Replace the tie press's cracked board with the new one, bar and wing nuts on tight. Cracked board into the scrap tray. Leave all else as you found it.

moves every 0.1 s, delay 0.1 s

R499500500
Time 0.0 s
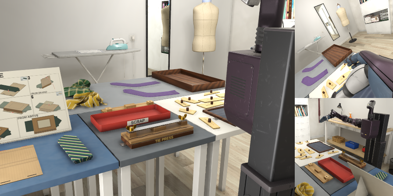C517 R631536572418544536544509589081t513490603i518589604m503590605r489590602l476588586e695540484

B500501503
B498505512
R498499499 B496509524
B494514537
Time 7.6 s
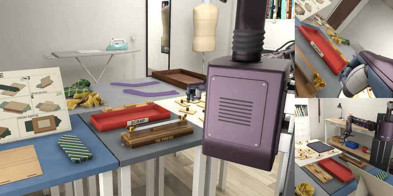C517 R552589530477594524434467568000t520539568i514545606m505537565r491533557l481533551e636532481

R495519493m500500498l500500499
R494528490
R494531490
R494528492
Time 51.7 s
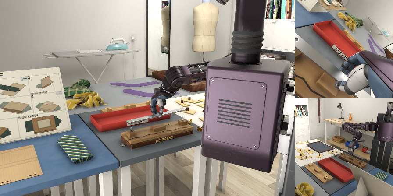C517 R516598515500600500450500586019t512523604i520555605m505555605r491534548l482535544e594547510

hold
R490499499500492500500
R481498499501484500500e493497502
R476498499501481500500
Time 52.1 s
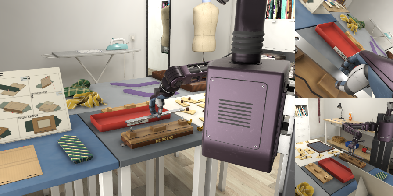C517 R514599515500600500444500583018t512523604i520555605m505554605r492535547l482536543e594547510

R476497499501480500500
R477498499501480500500
R477498499501480500500
R477498498501481500500
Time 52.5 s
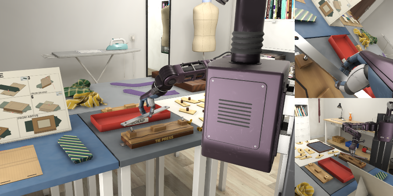C517 R504598515500600501423499563018t512523604i520555605m505554605r492535547l482536543e589547511

R477498499501481500500
R477497499501481500500
R476497499501480501500
R477497499501480501500
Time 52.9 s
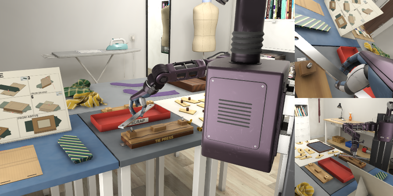C517 R494598515500600502408500540018t512523604i520555605m505554605r492535547l482536543e583547512

R477498499501481500500
R477498498501480500500
R477498498501480500500e478497500
R477498499501480500500
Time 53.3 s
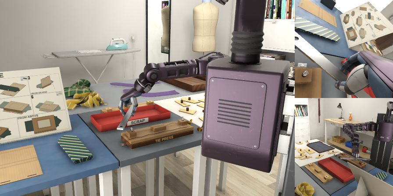C517 R485598515500600503401499512018t512523604i520555605m505554605r492535547l482536543e575547513

R477497499501481500500
R477498499501481500500
R478498499502480500500
R478498499502480500500
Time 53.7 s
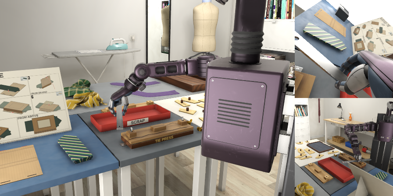C517 R475598516499600503401499485018t512523604i520555605m505554605r492535547l482536543e565547512

R478499498502480500500
R479505498504482501500
R481512498506484503500
R489521498509489504500
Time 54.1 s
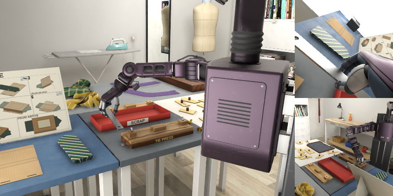C517 R466599516497600506409500459018t512523604i520555605m505554605r492535547l482536543e552550509

R496525497510495505500
R501518497507499504500
hold
hold
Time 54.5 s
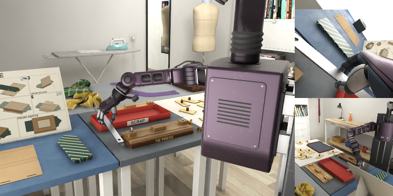C517 R463608516491598516412500452018t512523604i520555605m505554605r492535547l482536543e551555508

hold
hold
hold
R502497499
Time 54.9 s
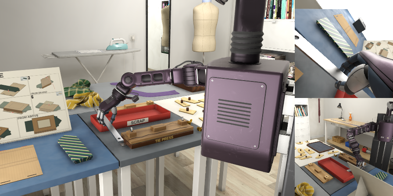C517 R463608516491598516412500453018t512523604i520555605m505554605r492535547l482536543e551555508

hold
hold
hold
R500508498499500499500
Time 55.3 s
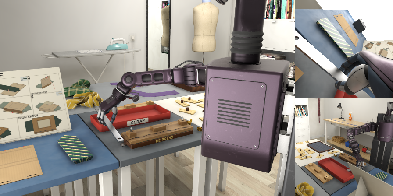C517 R464608516491598516412500453018t512523604i520555605m505554605r492535547l482536543e551555508

R499517498498499498500
R499519498e494508496
R500512498e497505498
R501505498e498501500
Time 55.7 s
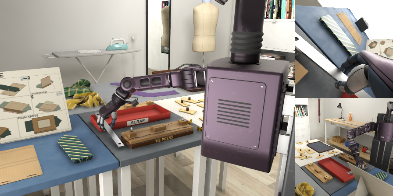C517 R463614515493599514412500452018t512523604i520555605m505554605r492535547l482536543e549558507

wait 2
Rt501523492i499490497r500501500
hold
R500499499t500512497i499495499m500494498
Rt501500500i499500500m500499500r500499500
Rt500498500i500502500m500502500
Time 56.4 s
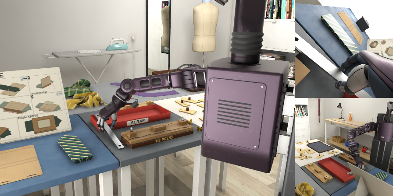C517 R463615515492599514412500452019t512523604i520555605m505555605r492536547l482536543e549558507

Rt500496500i500504500m500504500
hold
R501500498i500501500
Ri500501500m500502500r500500502l500499503
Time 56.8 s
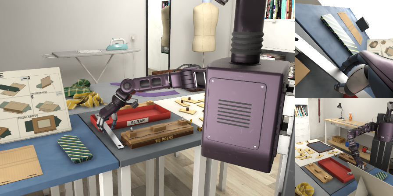C517 R463615515492599514412500452027t512519604i520559605m505558605r492535547l482536543e549558507

Rr500499505l501498504
Ri500501500r500499504l500499503
Rl500499504
Rr500500502l500499503
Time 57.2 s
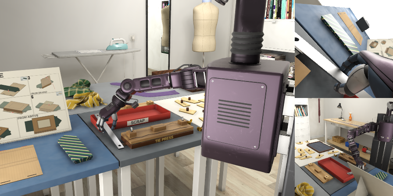C517 R463615515492599514412500452029t512518604i520559605m505560605r492534551l482534546e549558507

hold
Rr500500502
R500496499t501494500i500506500m500506500r500500502l501500501
R500482499t501482500i500518500m500518500
R502467499t500478500i500521500m500522500r500500502
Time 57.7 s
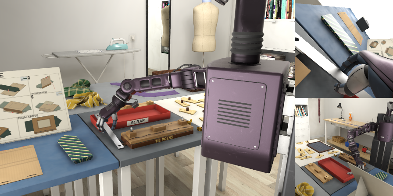C517 R463615515492599514412500452031t512517605i520561605m505561605r492534554l482533549e549558507

R508460498501500501500i500516500
R517464498502500501500i500508500
R531477497504500502500
R543491496505500503500
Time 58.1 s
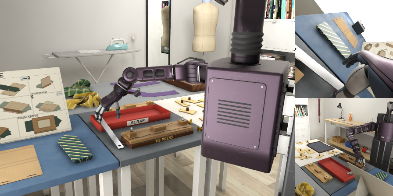C517 R466601515491598516412500452074t512496605i520583606m506583605r492534556l482533550e554551509

R550498495505500504500e557494508
R551501494505500504500e556493504
R550501494505500503500
R550502494505500503500
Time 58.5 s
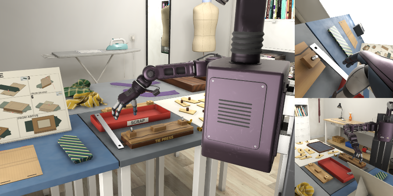C517 R485599514486596524412499452075t512495604i520583606m506583605r492534556l482533550e576548512

R550502495505500503500
R550502495506500504500
R550502495506500504500
R547502495505500503500
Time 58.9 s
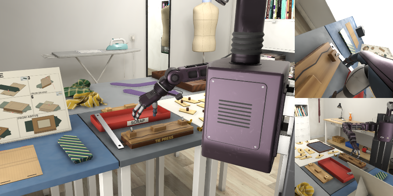C517 R506600512481593532412499452075t512495604i520583606m506583605r492534556l482533550e598547509

R529501496
R511500498
hold
hold
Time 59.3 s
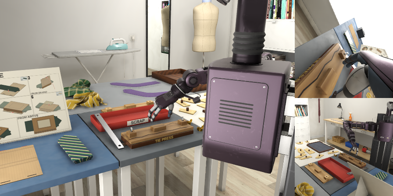C517 R519600510479591536412498452075t512495604i520583606m506583605r492534556l482533550e612545503

hold
R499500499
R499502500
R497510503
R496518506
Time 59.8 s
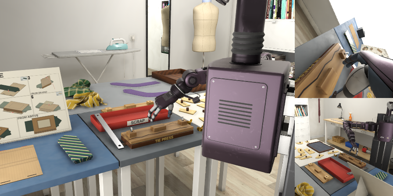C517 R519600511479591536412498452075t512495604i520583606m506583605r492534556l482533550e611545503

R495521506
R497519504
R499516501
R500513499
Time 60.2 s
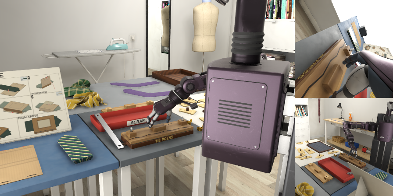C517 R517608513479591535412498452075t512495604i520583606m506583605r492534556l482533550e608546505

R499507498
hold
R500500499
hold
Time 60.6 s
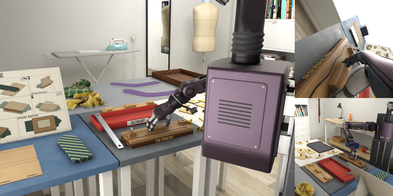C517 R517612513479591536412498452075t512495604i520583606m506583605r492534556l482533550e607547505

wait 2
R499500499
R498500499
hold
R499500499
hold
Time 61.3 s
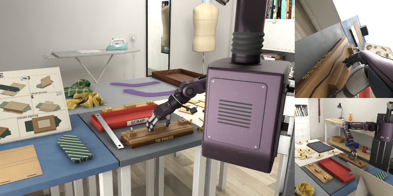C517 R517612513479591536412498452075t512495604i520583606m506583605r492534556l482533550e607547505

hold
Rt500505500i500496500m500495500
hold
Rt500504500i500497500m500495500
Rt500504500i500497500m500495500
Rt500504500i500497500m500495500
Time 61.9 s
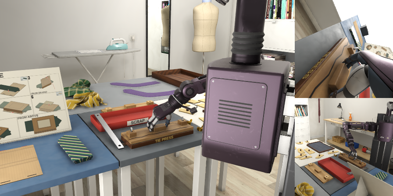C517 R517612513479591536412498452066t512500605i520579606m505578605r492534556l482533550e607547505

Rt500504500i500497500m500495500
Rt500504500i500497500m499500500
Rt500504500i500497500m500501500
Rt500499500i500497500
Ri500497500
Rt501508500i500498500m500496500r500500499
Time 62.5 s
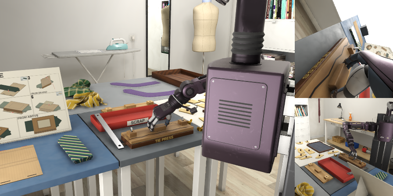C517 R517612513479591536412498452059t512503605i520574606m505576605r492534556l482533550e607547505

Rt501518499i500494500m500491499r500500497l500500498
Rt501525497i499490500m500488498
Ri499489499
R499498499t501524497i499487499m500487498r500500498l501500498
R499494499r500500498
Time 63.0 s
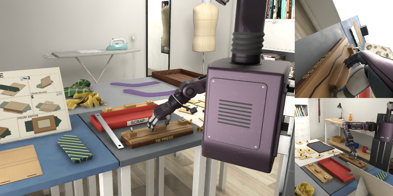C517 R517612513479591535412498452055t512506605i519574605m506574605r492534553l482533548e607547505

R499488499r500500498l500500498
R500483499
R500479498i499488500m499488498r500500498l500500498
R500477498
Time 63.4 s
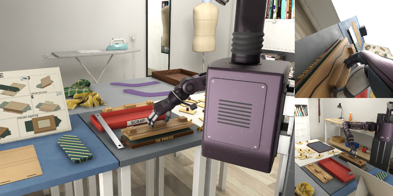C517 R517608513479591535412498452055t513506605i520573605m506573605r492533551l482533546e608546505

R500477499
R499477499r500501498l500501499
R499482499
R499490499
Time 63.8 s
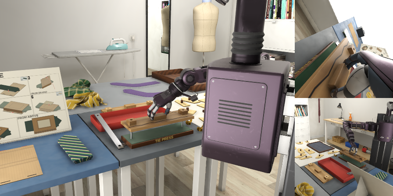C517 R517598513479591535412498452055t513506605i520573606m505573605r492534548l482534544e610545504

R500497499
Rr499501499l500501499
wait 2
B501499500
B507496500
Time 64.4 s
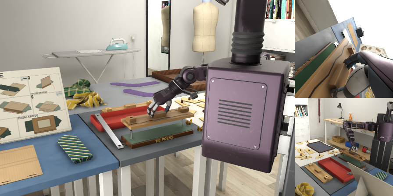C517 R517597513479591535412498452055t513506605i519573606m505573605r491535547l482535543e610545504

B519489500
B532481500
R497502503500500500500 B542474500
B548471500
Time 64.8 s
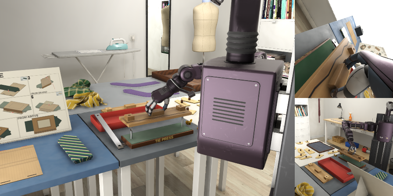C517 R514596520479591536412498452055t513506605i519573606m505573605r491535547l482535543e606545511

B551470500
B548472500
B541476500
B530482500
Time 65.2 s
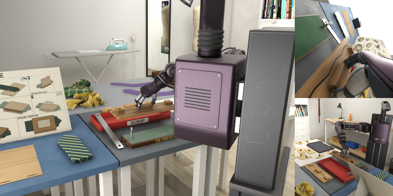C517 R502597542479591536412498452055t513506605i519573606m505573605r491535547l482535543e595545532

B517489500
hold
hold
hold
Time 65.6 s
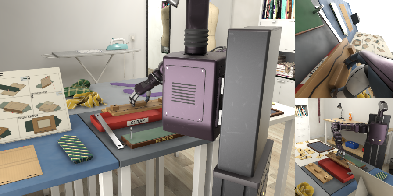C517 R497597551479591536412498452055t513506605i519573606m505573605r491535547l482535543e591544541

hold
hold
hold
hold
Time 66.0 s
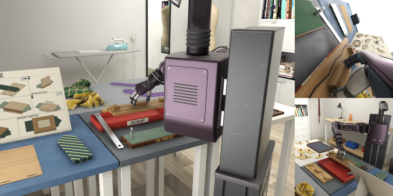C517 R498597551479591536412498452055t513506605i519573606m505573605r491535547l482535543e591545541

Rt500524496i500488499r500501500
hold
hold
R488500512
